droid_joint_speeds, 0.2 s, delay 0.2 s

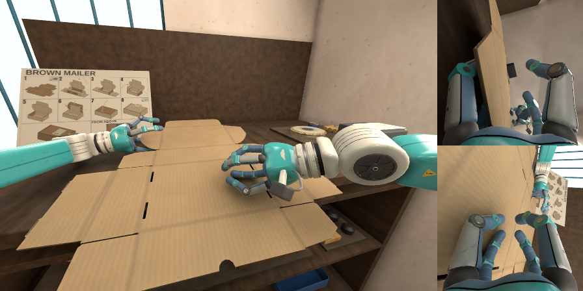R joints 38 50 -54 117 -135 22 -124, 458 -58 38, 45 82 -35, 74 -12 66, 25, tips 0 -19 123, 19 0 123, 0 19 123, -19 0 123. L joints 51 22 -14 39 -52 64 -68, 662 143 67, 38 -92 7, 46 25 85, 66, tips 0 39 123, 40 0 123, 0 -40 123, -39 0 123. Torso joints 334. Base. Head -5 21. Camera 171 -7 203, 93 -7 -35, -8 -100 0

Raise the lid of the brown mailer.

[0.01, 0.00, -0.02, -0.03, 0.01, -0.02, -0.01, 0.80, 0.000, 0.000, 0.000, 0.000, 0.000, 0.000, 0.000, 0.000, 0.000, -0.011, 0.000, 0.003, 0.00, 0.00, 0.00, 0.00, 0.00, 0.00, 0.00, 0.48, 0.000, 0.000, 0.000, 0.000, 0.000, 0.000, 0.000, 0.000, 0.000, 0.000, 0.000, 0.000, 0.000, 0.000, 0.000, 0.00, 0.00, 0.00]
